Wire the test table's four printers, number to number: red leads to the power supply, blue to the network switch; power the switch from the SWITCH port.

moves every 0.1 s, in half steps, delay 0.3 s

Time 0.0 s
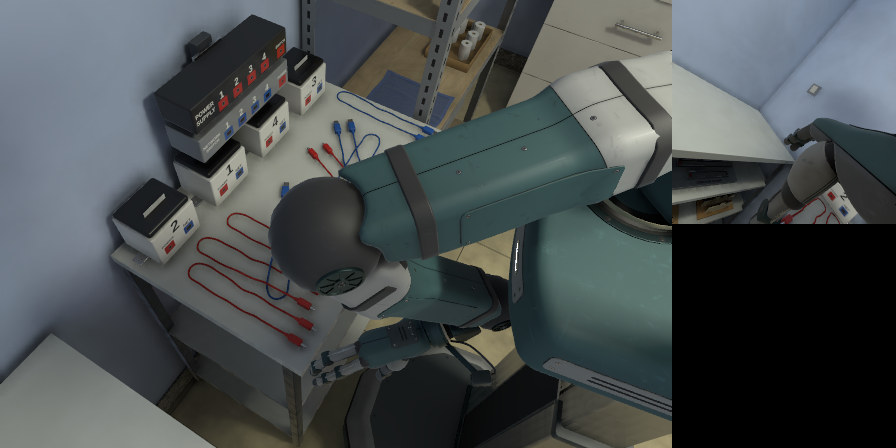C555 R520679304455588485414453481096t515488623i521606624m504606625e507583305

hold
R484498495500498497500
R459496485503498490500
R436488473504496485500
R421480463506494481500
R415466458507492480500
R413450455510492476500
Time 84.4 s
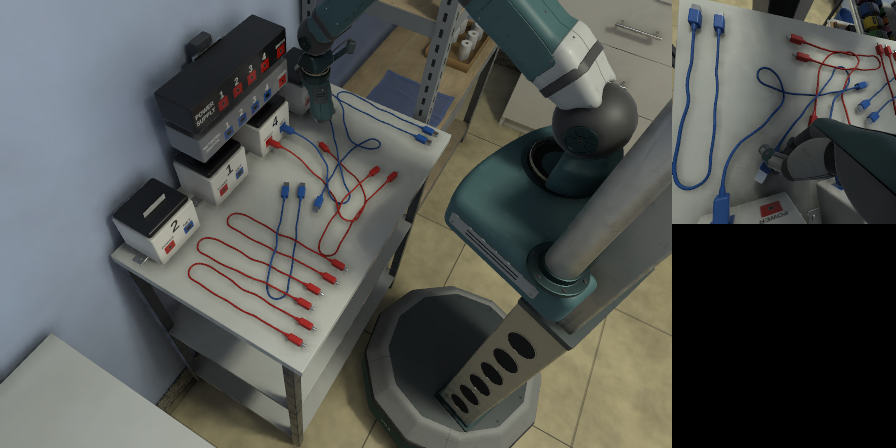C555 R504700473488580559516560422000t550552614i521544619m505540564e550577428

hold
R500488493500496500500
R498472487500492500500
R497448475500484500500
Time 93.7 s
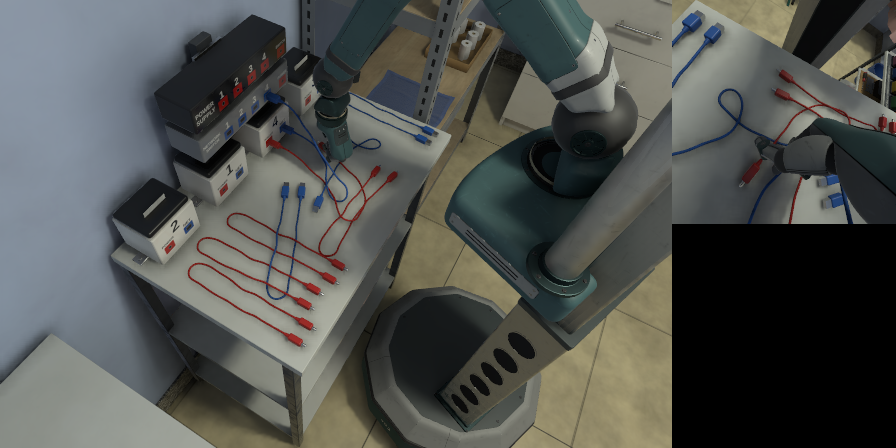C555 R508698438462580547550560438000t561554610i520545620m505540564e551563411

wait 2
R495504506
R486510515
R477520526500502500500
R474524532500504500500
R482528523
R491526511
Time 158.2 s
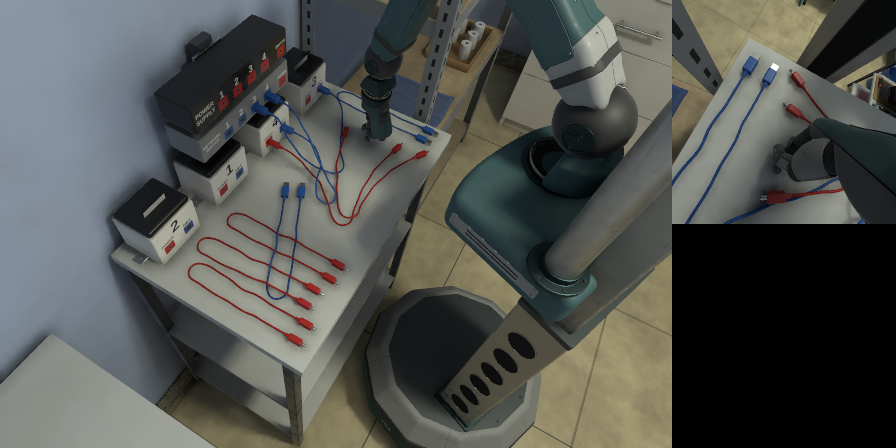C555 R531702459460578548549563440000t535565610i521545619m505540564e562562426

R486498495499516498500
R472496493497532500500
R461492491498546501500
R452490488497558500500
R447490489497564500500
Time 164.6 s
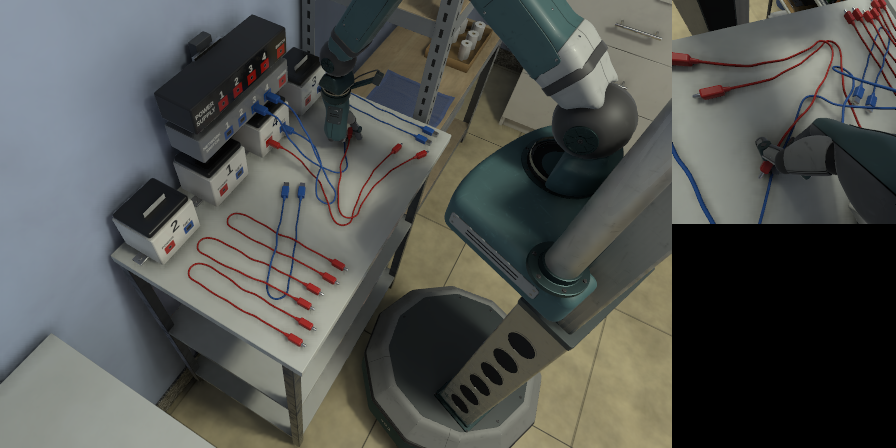C555 R519706462516580558479560423000t560554610i521544619m505540564e552572426

Rt479509499
R498504501t478510497
Rt478510497
R498504501t478509498
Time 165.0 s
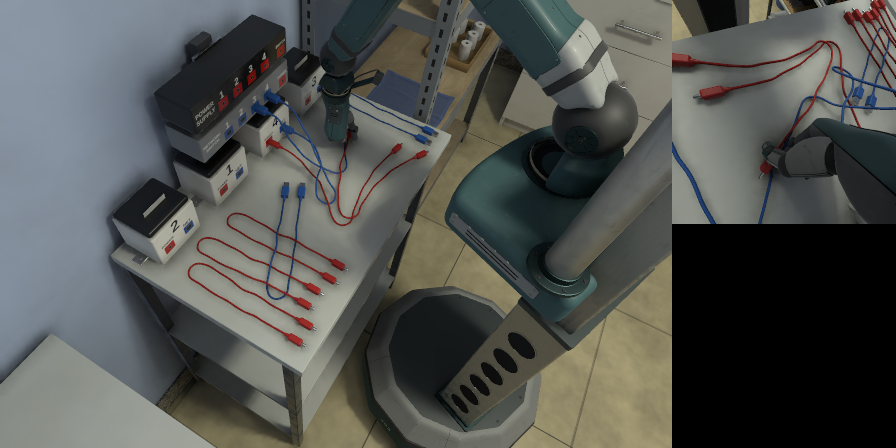C555 R519706462516580558479560423000t547558612i521545620m505540564e552572426

Rt480506499i500499499
Rt481503501
Rt481499502
hold
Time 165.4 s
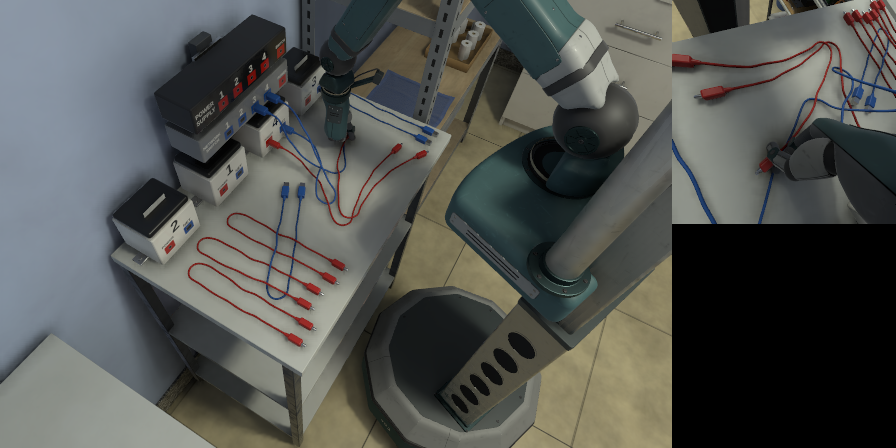C555 R519705462516580558480560423000t543561610i520546620m505540564e552572426

hold
hold
R501498502
R504494499
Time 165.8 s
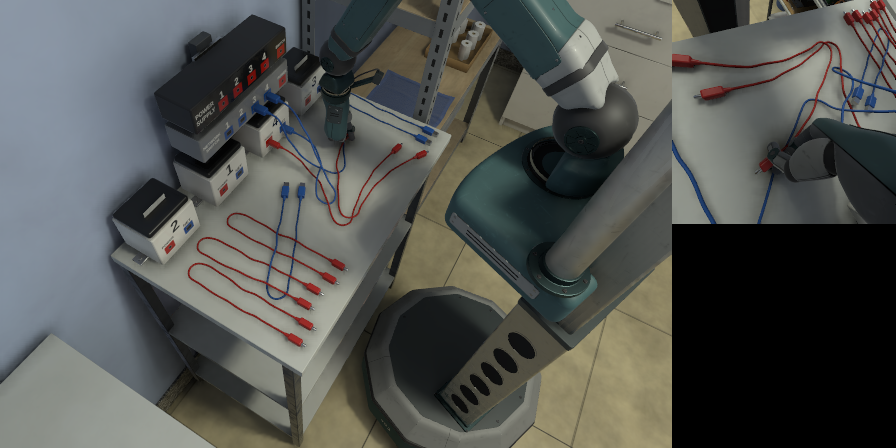C555 R519706462516580558480560423000t543560609i520545619m505540564e552572426

R519492496500502500500
R535490490500504500500
R546496489500506500500i501503502
R546500489501506502500t490498503i500502501
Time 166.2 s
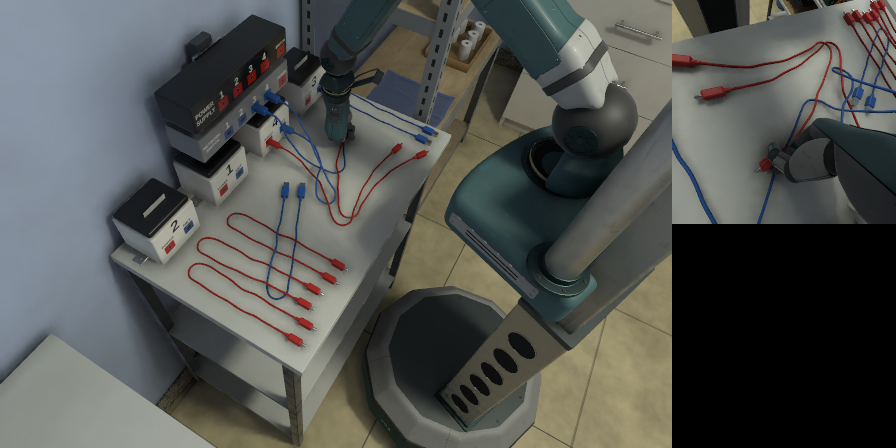C555 R520705462516580558479560423000t542561609i520545619m505540564e552572426

R536508491500504500500
R521514495
R510516497
hold
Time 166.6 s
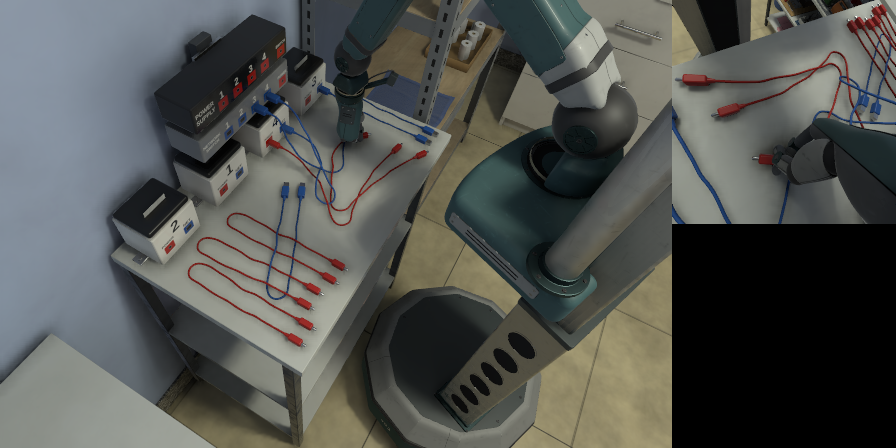C555 R528704460517580558477560424000t533563609i520543618m505540564e556568426

R504514499
hold
hold
Rt491495506i500505504
Rt500492507i500505505
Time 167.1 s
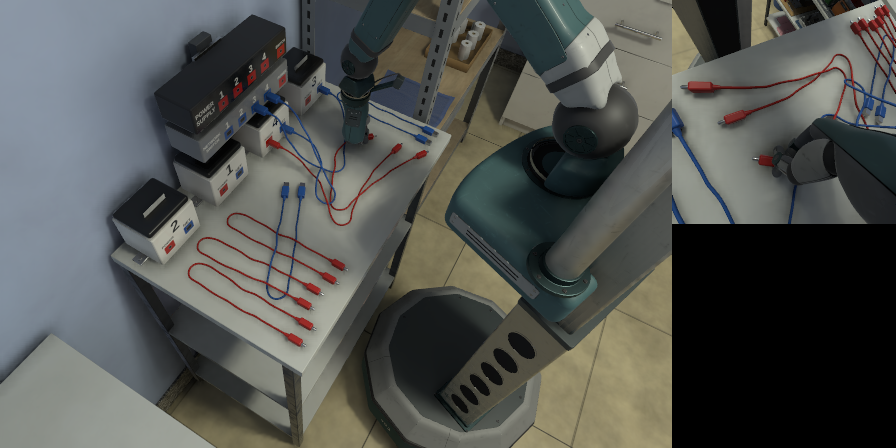C555 R530705459518580557476560424000t533562609i520540616m505540564e556568426

Ri500507505
Rt499490507i500511506
Rt499486507i500517508
Rt499482508i499520509
Rt499482507
Rt500484506
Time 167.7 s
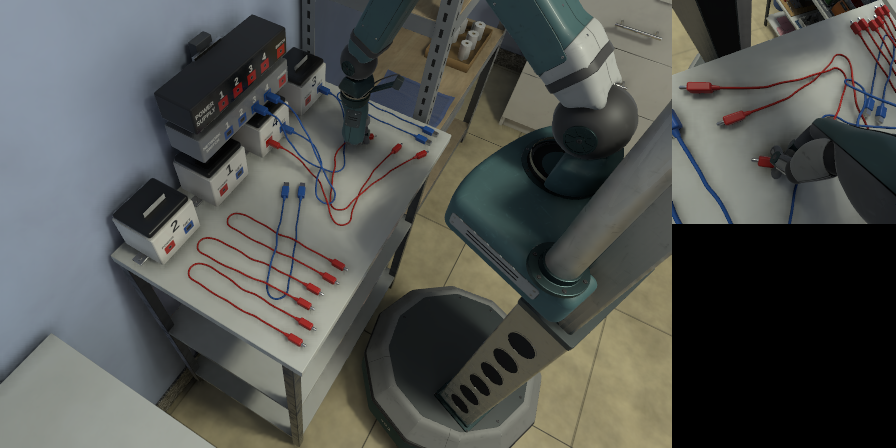C555 R530705459518580557476560424000t536561611i520538617m505540564e556568426

R504510502500500500500t500484505
hold
hold
hold
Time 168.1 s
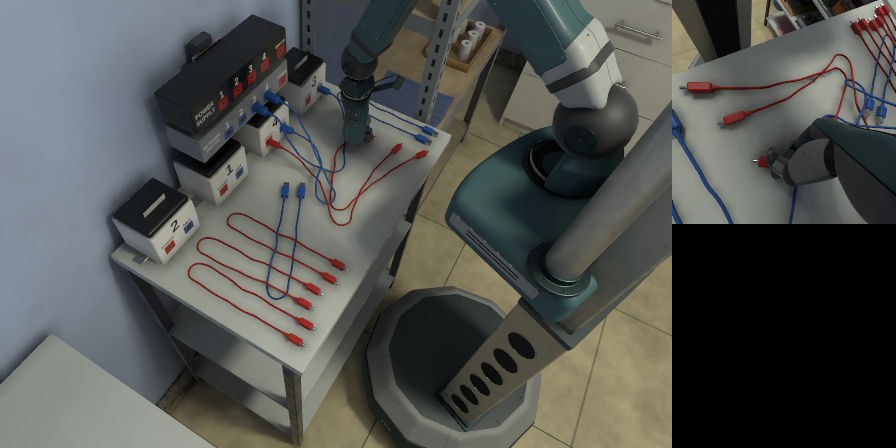C555 R530705459518580557476560424000t539556611i520538617m505540564e556568426

Rt502506502i500507504
Rt501516498i500511505
Rt498522495i501517507
Rt498510498i502520509
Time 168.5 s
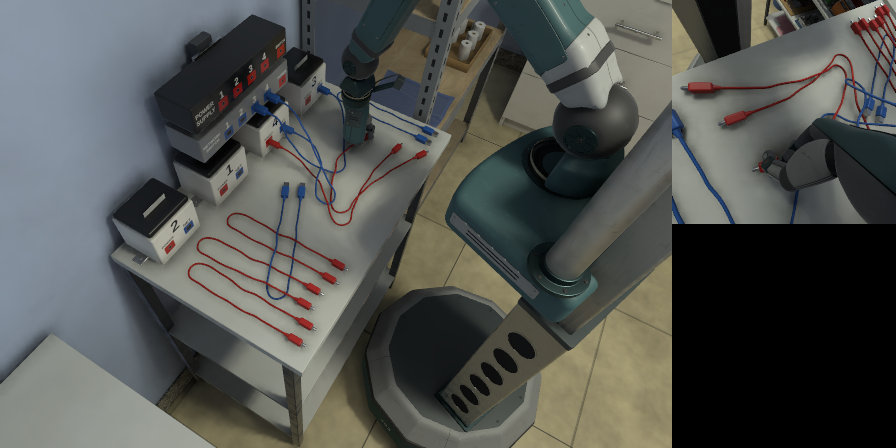C555 R530705459518580558476560424000t541548613i520538617m505540564e556568426

Rt498500500i502522509
Rt499488503i501524510
Rt499483505i499524510
Rt500483504i497524510
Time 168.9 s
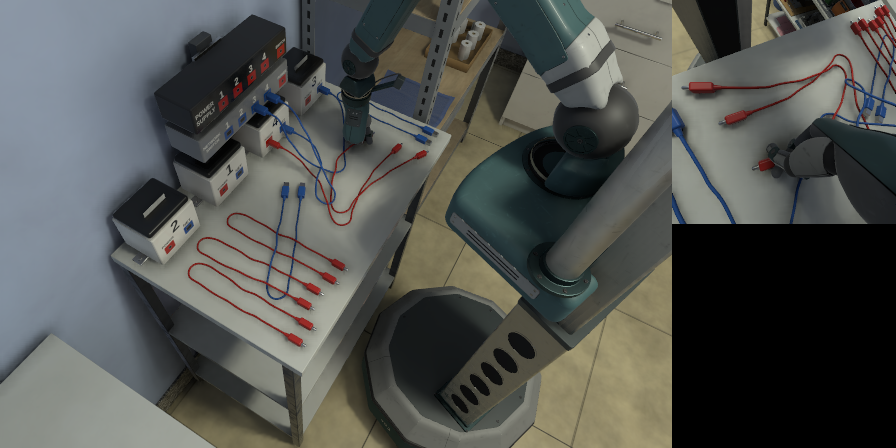C555 R530705459518580557476560424000t542561614i520539617m505540564e556568426

Rt505481506i499523509
Rt510480506i500524510
Rt511483505i503524510
Rt512494500i505524510
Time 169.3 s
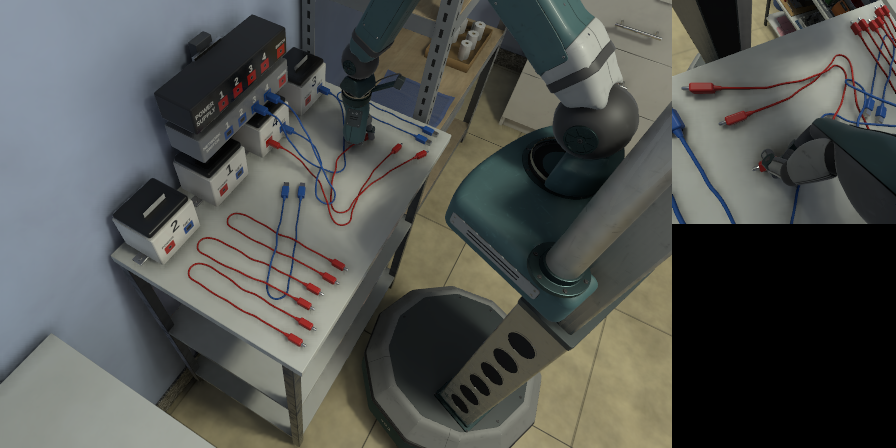C555 R531705459518580557476560424000t543550615i520539617m505540564e556568426

Rt516509492i506522509
Rt518516487i507522508
Rt512514488i504521508
Ri501520507
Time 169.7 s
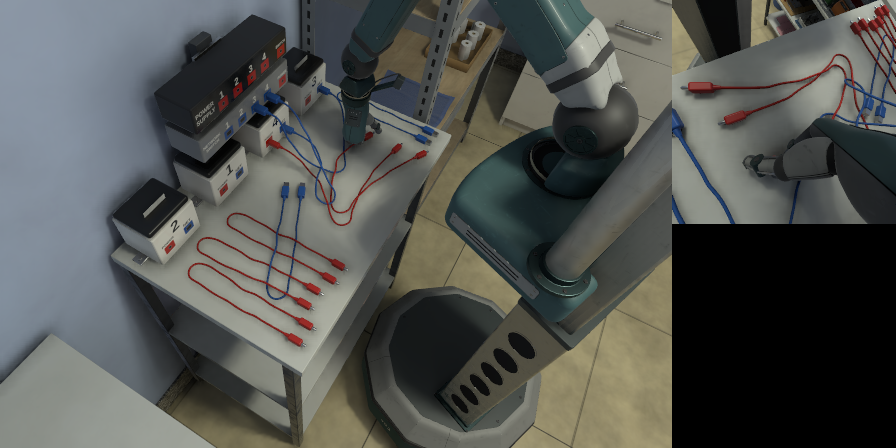C555 R530705459518580558476560424000t558531620i520539618m505540564e556568426

Ri499520507
Rt500501499i498520507
Ri496522508
Ri496524509
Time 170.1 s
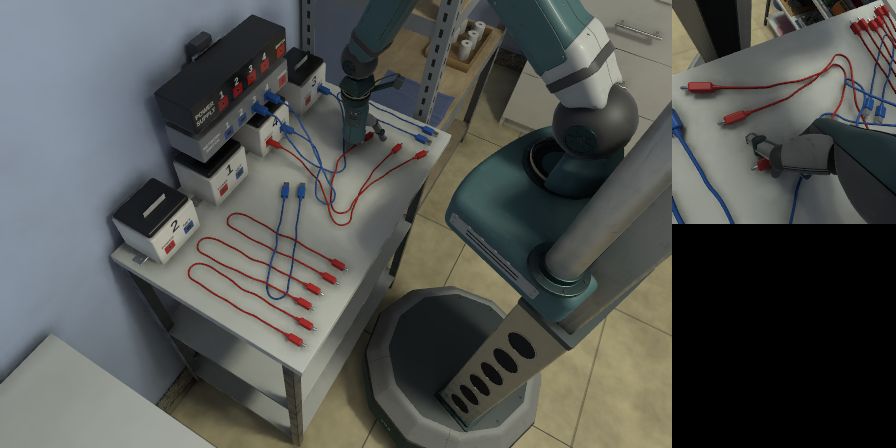C555 R530705459518580557476560424000t573546607i520539618m505540564e556568426

Ri499524509
Ri503523510
R501512502
R501508502i505522509
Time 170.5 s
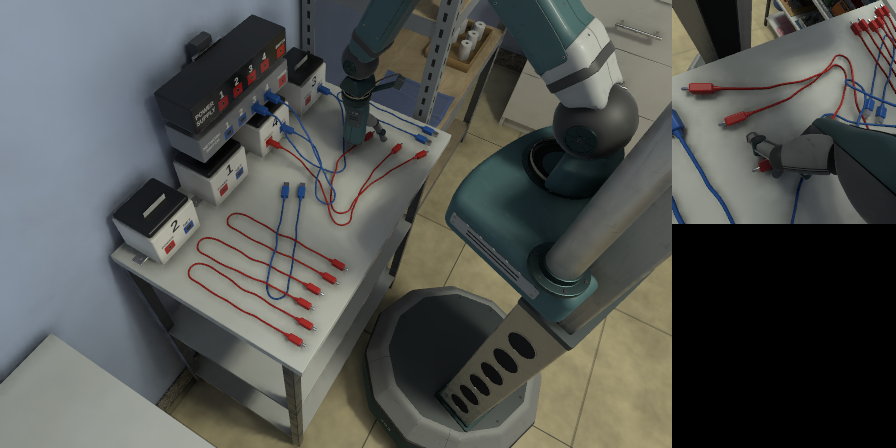C555 R531705459518580557476560424000t573547607i519539617m505540564e556568426

R503500500i508523509
R503486498i506523508
R503476490500498500500i503518506
R491470481501494502500t497502502i496493497
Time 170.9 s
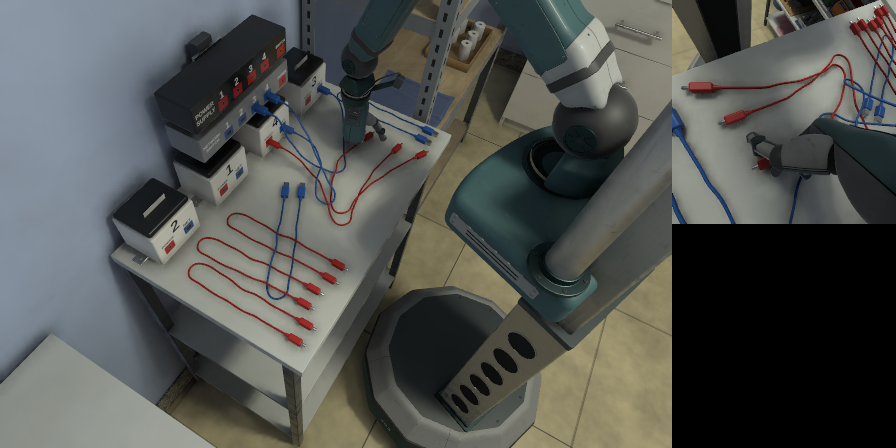C555 R530704459518580558476560424000t573547607i521542620m505540564e556567426

R486478471500492500500t493504503i495484494
R485488466500492500500t491505503i497486494
R487494472500494500500t492504502
R493498483t494503501
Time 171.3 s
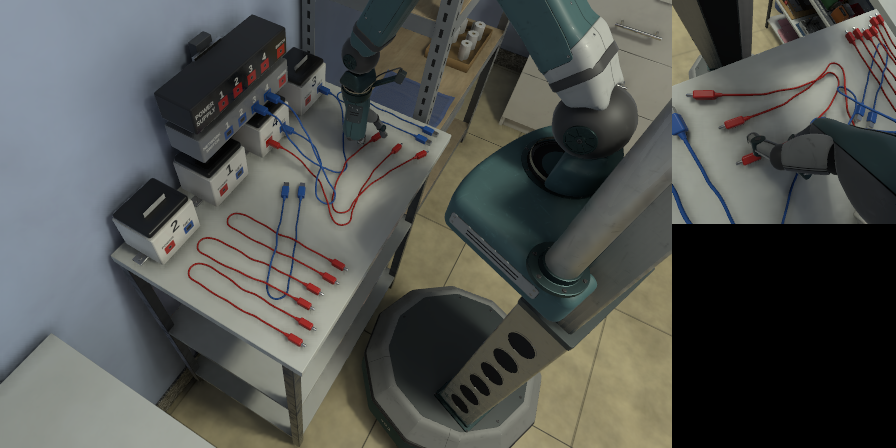C555 R530699456516580558478560423000t571548608i522555625m505540564e558564423

R497500492t496502500
hold
hold
R506504508500512500500
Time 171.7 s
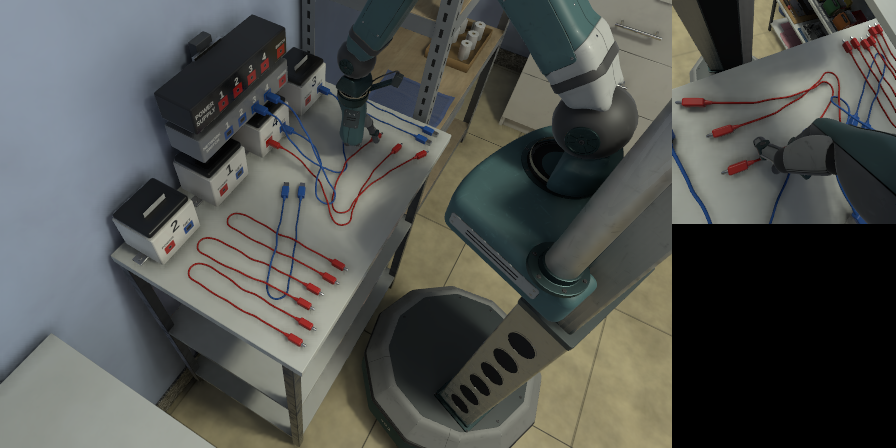C555 R527698451514580559480560423000t561553611i520545620m505540564e557562420

R511508519500528500500
R520514535500550500500
R527516544500564500500
R529518543500564500500
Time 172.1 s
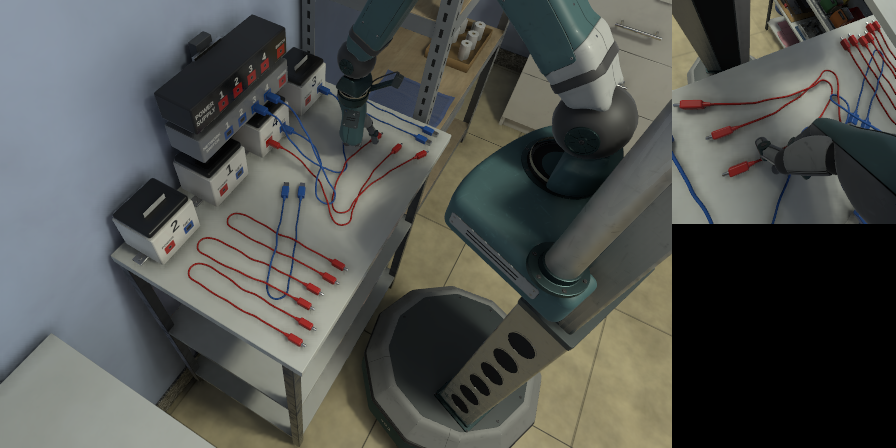C555 R528699452518580558476560424000t560554610i520545620m505540564e557562420

R526520536500554500500
R518522521500534500500
R507522510500516500500
R501516502
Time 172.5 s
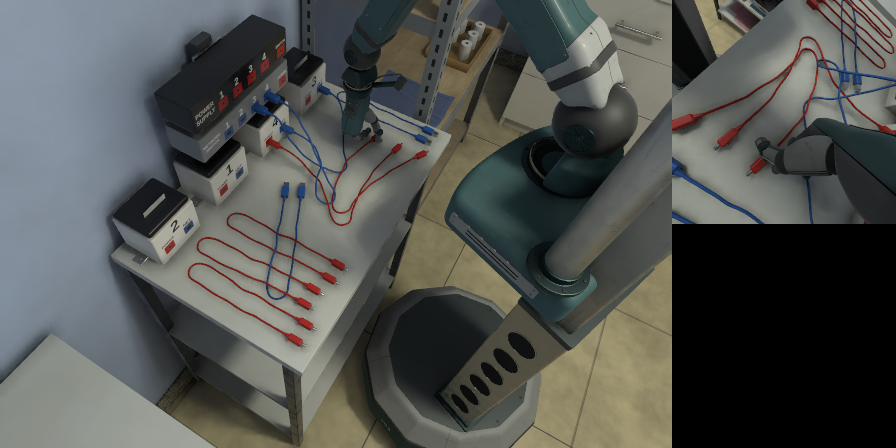C555 R533702459538580547450560438000t560554610i520545620m505540564e558566427

R500508500
hold
hold
Rt487508500
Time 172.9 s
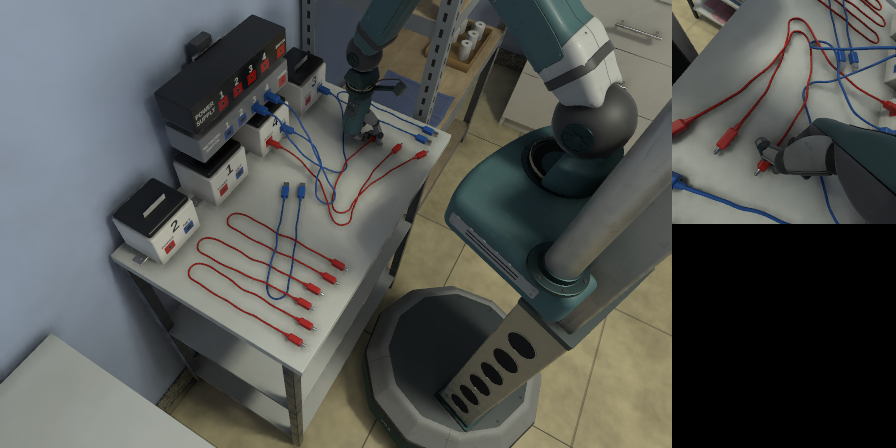C555 R536706462545580540441560447000t560554610i520545620m505540564e558569430

Rt477511499
Rt478509499
Rt477510497
Rt478510497i500499499
Rt479511496i500498498
